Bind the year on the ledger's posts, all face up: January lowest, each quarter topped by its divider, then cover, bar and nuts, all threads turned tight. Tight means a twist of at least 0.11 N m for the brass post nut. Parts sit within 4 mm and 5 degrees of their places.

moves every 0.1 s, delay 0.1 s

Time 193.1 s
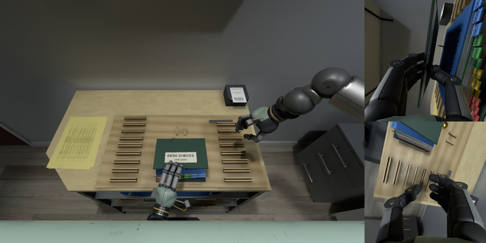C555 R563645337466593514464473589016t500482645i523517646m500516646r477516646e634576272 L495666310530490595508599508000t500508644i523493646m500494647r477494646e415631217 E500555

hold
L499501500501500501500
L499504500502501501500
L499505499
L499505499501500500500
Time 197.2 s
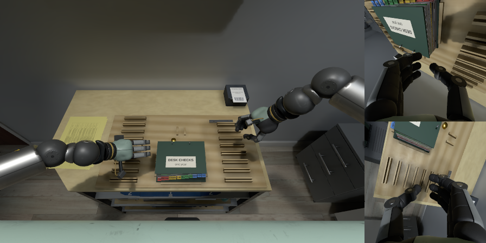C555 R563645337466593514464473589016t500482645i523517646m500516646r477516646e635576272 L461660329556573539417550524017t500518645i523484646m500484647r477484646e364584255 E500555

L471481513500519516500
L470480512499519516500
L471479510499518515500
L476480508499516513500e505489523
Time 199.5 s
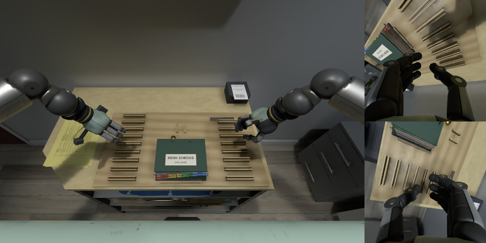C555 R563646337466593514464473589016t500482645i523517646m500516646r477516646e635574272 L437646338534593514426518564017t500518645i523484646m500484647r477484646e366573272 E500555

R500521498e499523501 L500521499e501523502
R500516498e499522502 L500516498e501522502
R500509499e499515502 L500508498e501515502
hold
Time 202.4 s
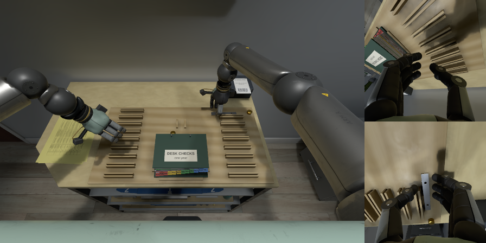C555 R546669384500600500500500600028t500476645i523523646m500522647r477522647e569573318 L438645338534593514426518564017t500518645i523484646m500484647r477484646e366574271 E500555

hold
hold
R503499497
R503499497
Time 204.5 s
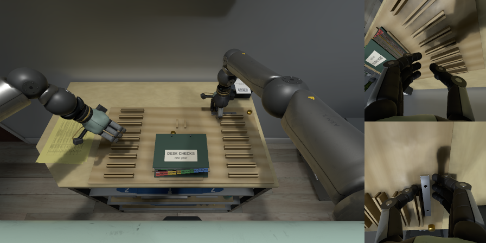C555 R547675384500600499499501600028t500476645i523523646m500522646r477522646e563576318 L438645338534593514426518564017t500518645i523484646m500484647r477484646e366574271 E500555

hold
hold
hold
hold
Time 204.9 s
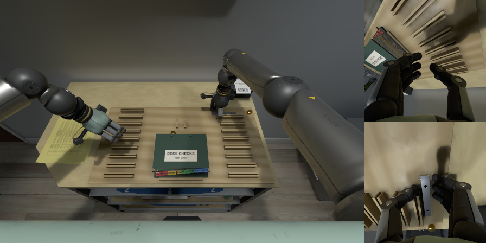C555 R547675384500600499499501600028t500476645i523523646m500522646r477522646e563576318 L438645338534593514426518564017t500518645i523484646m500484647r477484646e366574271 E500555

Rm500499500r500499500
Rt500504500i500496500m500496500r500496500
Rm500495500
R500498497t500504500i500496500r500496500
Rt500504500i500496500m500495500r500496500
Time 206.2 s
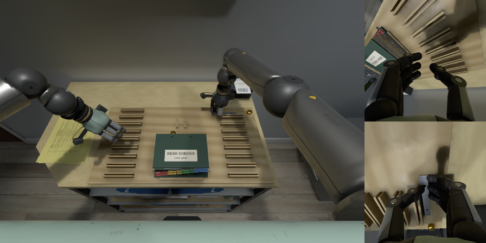C555 R547674384500600500499500600005t500490642i523513645m500513646r477513646e563576318 L438645338534593514426518564017t500518645i523484646m500484647r477484646e366574271 E500555

Rm500499500r500499500
hold
R499501497t500499501i500499500
R496501496m500498500
R492501496
R489501496t500498501m500499500
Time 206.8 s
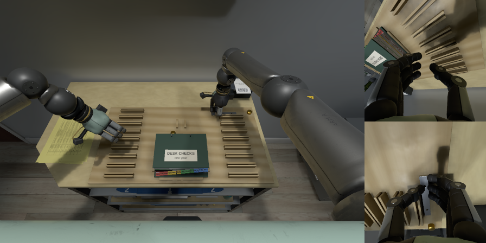C555 R546674385500600499499501600004t500490642i523513646m500512646r477513646e562576318 L438645338534593514426518564017t500518645i523484646m500484647r477484646e366574272 E500555

R486501496
R486501496t500496502i500501500
R488501496m500501500
R490501496t500496502i500501501r500500501
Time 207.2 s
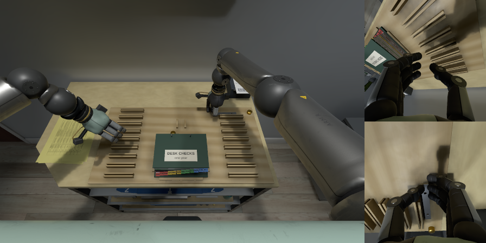C555 R541674384500600499499501600004t500490642i523513646m500512646r477512646e557576318 L438645338534593514426518564017t500518645i523484646m500484647r477484646e366574272 E500555

R494501496
R497499497t500497502i500501501m500502501r500502501
Rt500497501
hold
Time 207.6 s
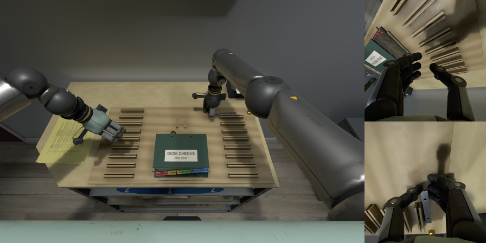C555 R537675384500600499499501600009t500486644i523514647m500513646r477513647e552576318 L438645338534593514426518564017t500518645i523484646m500484647r477484646e367574271 E500555

Rt500499500m500501500
hold
Rt500499500i500502500m500502500r500501500
Rt500495500i500505500m500505500r500505500
Rt500492500i500508500m500508500r500508500
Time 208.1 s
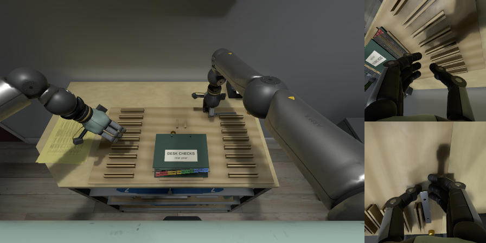C555 R537675384500600499499501600014t500484645i523515647m500515647r477515647e551576318 L438645338534593514426518564017t500518645i523484646m500484647r477484646e366574271 E500555

hold
hold
hold
hold
R501498496
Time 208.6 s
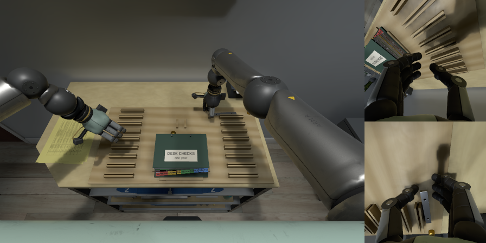C555 R537675384500600499499501600028t500476645i523522647m500522647r477522647e551576318 L438645338534593514426518564017t500518645i523484646m500484647r477484646e367574271 E500555

R501497496
R503496496
R506497496
R510498496500499500500
R512498495500498500500
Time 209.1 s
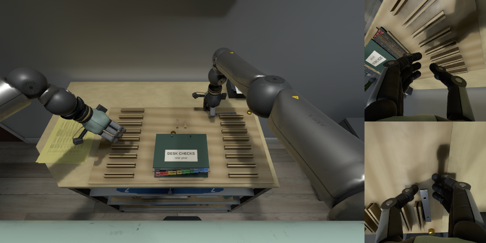C555 R538674384500600499499501600028t500476645i523522647m500522647r477522647e554575318 L438645338534593514426518564017t500518645i523484646m500484647r477484646e367574271 E500555

R515499495501498500500
R515500495
R513500496500499501500
R510500496
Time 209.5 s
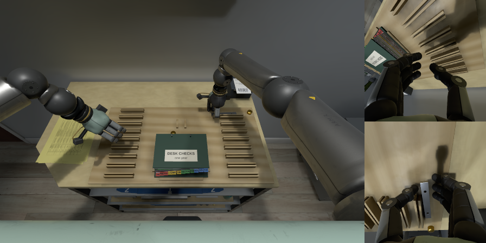C555 R543674384500600500497500600028t500476645i523522647m500522647r477522647e564576318 L438645338534593514426518564017t500518645i523484646m500484647r477484646e366574271 E500555

R507500496500499500500
R505500497
hold
hold
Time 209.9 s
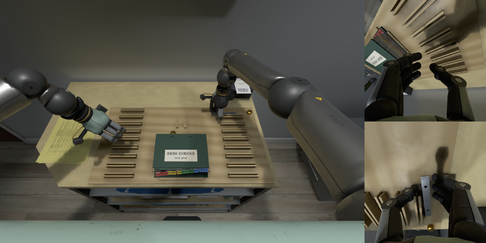C555 R547675383500600500496500600028t500476645i523522647m500522647r477522647e567576318 L438645338534593514426518564017t500518645i523484646m500484647r477484646e366574271 E500555

hold
Rt500504500i500496500m500496500r500496500
Rt500505500i500494500m500495500r500494500
Rt500505500m500495500
Rt500505500i500494500m500495500r500494500
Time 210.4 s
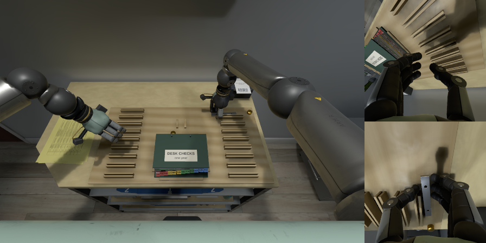C555 R547675383500600500496500600022t500479645i523518647m500519647r477518647e567576318 L438645338534593514426518564017t500518645i523484646m500484647r477484646e366574271 E500555

Rt500505500i500494500m500495500r500494500
Rt500505500i500494500m500495500r500494500
Rt500501500i500497500m500495500r500499500
Rt500500499i500500499m500497499r500500499
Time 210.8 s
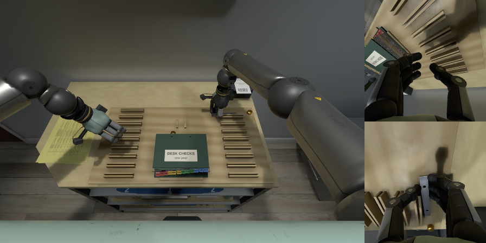C555 R546675383500600500496500600014t500482646i523514647m500514647r477514648e567576318 L438645338534593514426518564017t500518645i523484646m500484647r477484646e366574271 E500555

R502501497t500513495i500493497m500494498r500492497
Rt500524488i500487494m500489495r500486494
Rt500532483i500483493m500484493r500482493
Rt500528485m500485493
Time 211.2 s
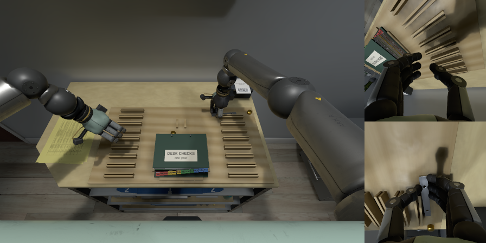C555 R547674384500600500496500600003t500489642i523509645m500511646r477511646e567577318 L438645338534593514426518564017t500518645i523484646m500484647r477484646e366574272 E500555

R501502497t500521489i500489496m500490496r500489496
Rt500521488i500488495r500488495
Rt500522487m500490495
R501501497t500523487m500489495
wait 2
R500500497
R498499497
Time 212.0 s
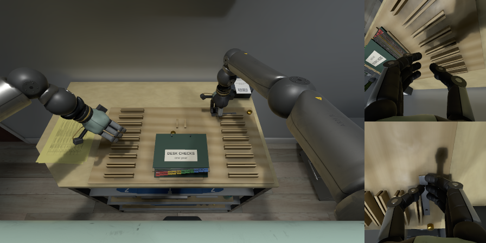C555 R547674384500600500495500600001t500490643i523508645m500508645r477509645e567576318 L438645338534593514426518564017t500518645i523484646m500484647r477484646e367574272 E500555

R493499497
R488499497
R486499498
R486499498
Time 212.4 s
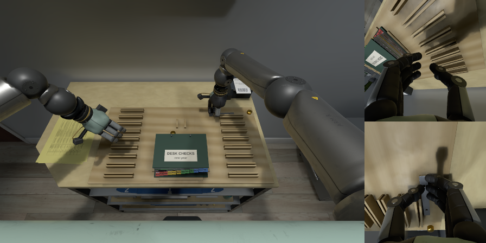C555 R543674383500600500496500600001t500490643i523509645m500509645r477509645e564576318 L438645338534593514426518564017t500518645i523484646m500484647r477484646e366574271 E500555

R486499498
R489499498
R493499498
R497499497
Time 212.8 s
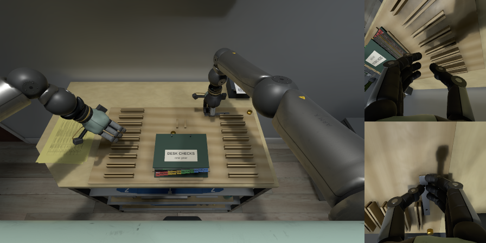C555 R537674384500600500496500600001t500490643i523509645m500509645r477509645e557576318 L438645338534593514426518564017t500518645i523484646m500484647r477484646e366574271 E500555

R499499497
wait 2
Rt500523486i500487494r500487494
Rt500515492i500493497m500495497r500493497
Rt500499499i500505500m500505500r500505500
Rt500487502i500513501m500513501r500513501
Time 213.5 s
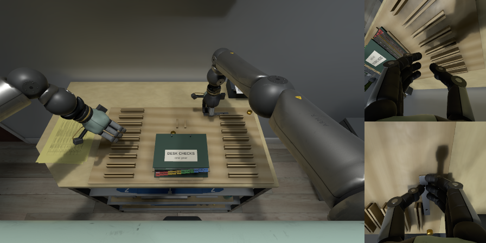C555 R536674384500600500496500600001t500490643i523509645m500509645r477509645e555576318 L438645338534593514426518564017t500518645i523484646m500484647r477484646e366574271 E500555

Rt500485503i500514502m500514502r500514502
Rt500485503i500511501r500510501
Rt500492501i500505500m500504500
Rt500497500i500501500m500501500
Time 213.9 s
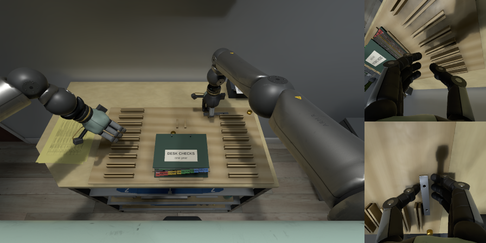C555 R536674384500600500496500600025t500478645i523521647m500521646r477521647e555576318 L438645338534593514426518564017t500518645i523484646m500484647r477484646e367574271 E500555

hold
Rt500501500
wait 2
R501497496
R503497496
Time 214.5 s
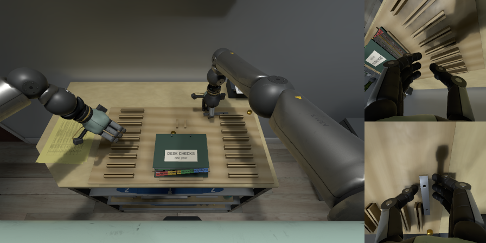C555 R536674384500600500496500600029t500476645i523523647m500523646r477523647e555576318 L438645338534593514426518564017t500518645i523484646m500484647r477484646e366574271 E500555

R506497497
R509498497
R513499496
R515501496
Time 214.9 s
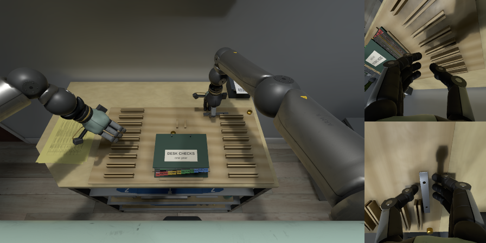C555 R539673384500600500496500600029t500476645i523523647m500523646r477523647e558576318 L438645338534593514426518564017t500518645i523484646m500484647r477484646e367574271 E500555

R514501497
R512501497
R510501497
R508501497
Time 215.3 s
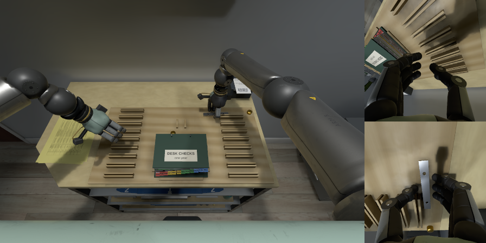C555 R544674384500600500496500600029t500476645i523523647m500523646r477523647e563576318 L438645338534593514426518564017t500518645i523484646m500484647r477484646e366574271 E500555

R505501497
hold
hold
Rt500503500i500496500m500497500r500497500
Rt500505500i500495500m500495500r500495500
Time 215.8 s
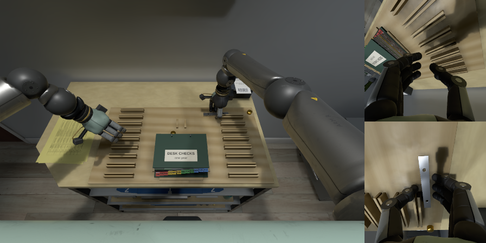C555 R546675384500600500496500600028t500476645i523522647m500522646r477523646e565577318 L438645338534593514426518564017t500518645i523484646m500484647r477484646e366574271 E500555

R501500497i500495500
Rt500505500i500495500m500495500r500495500
Rt500505500i500495500m500495500r500495500
R501501498t500506500i500495500m500495500r500495500
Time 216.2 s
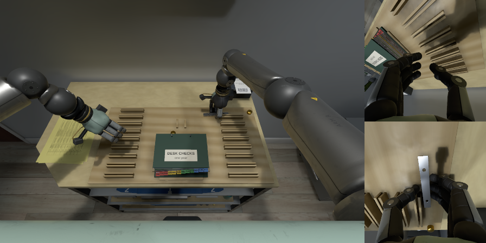C555 R546675384500600499496501600020t500479645i523517647m500517647r477517647e564577318 L438645338534593514426518564017t500518645i523484646m500484647r477484646e366574272 E500555

Ri500495500m500495500r500495500
R501501499t500507499i500494500m500495500r500495500
R501500499t500507499i500499500m500500499r500500499
Rt500508497i500496498m500497498r500497498
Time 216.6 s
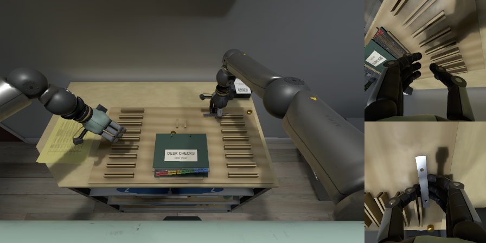C555 R546675384500600499496501600014t500481646i523513647m500513647r477513647e564576318 L438645338534593514426518564017t500518645i523484646m500484647r477484646e367574272 E500555

Rt500519491i500491495m500491496r500491496
Rt500529484i500484493m500485494r500484494
Rt500530483i500484492m500484493r500483493
R501501497t500526486i500485494m500485494r500485494
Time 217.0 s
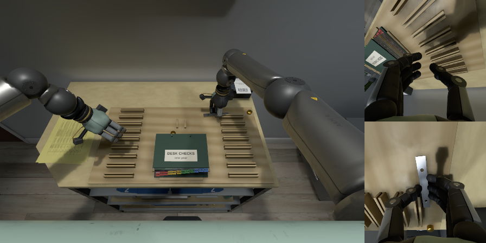C555 R546674384500600500496500600004t500488643i523510645m500510645r477511645e564577318 L438645338534593514426518564017t500518645i523484646m500484647r477484646e366574272 E500555

R501503497t500520489i500490496m500490496r500490496
R501502497t500521489
Rt500522488i500489496
hold
Rt500523487i500488495m500489495r500489495
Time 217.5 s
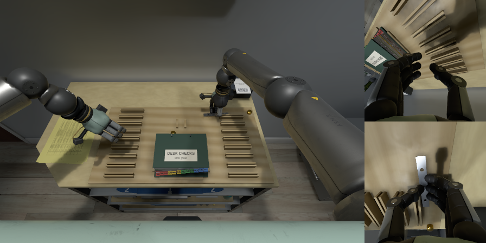C555 R546674384500600500495500600001t500489643i523508645m500508645r477508645e565576318 L438645338534593514426518564017t500518645i523484646m500484647r477484646e367574272 E500555

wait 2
R501499497
R501496497
R501491497
R501487497501499500500
